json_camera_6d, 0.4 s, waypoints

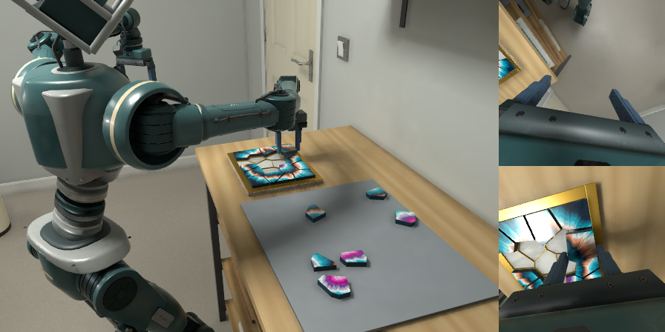R 128 -59 1374, 4 89 45, 97 -15 21, 53. L -359 -259 1358, 4 89 45, -89 -17 43, 110. Base. Camera 619, -4 -89 -45
{"right": {"position": [0.128, -0.059, 1.374], "rotation": [-0.258, -0.425, 0.868, 0.965, -0.152, 0.212], "gripper": 0.053}, "left": {"position": [-0.359, -0.259, 1.358], "rotation": [-0.456, 0.419, -0.785, -0.889, -0.170, 0.425], "gripper": 0.110}, "base": [0.000, 0.000, 0.000]}

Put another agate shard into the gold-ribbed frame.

{"right": {"position": [0.129, -0.050, 1.379], "rotation": [-0.258, -0.425, 0.868, 0.965, -0.152, 0.212], "gripper": 0.051}, "left": {"position": [-0.359, -0.259, 1.358], "rotation": [-0.456, 0.419, -0.785, -0.889, -0.170, 0.425], "gripper": 0.110}, "base": [0.000, 0.000, 0.000]}
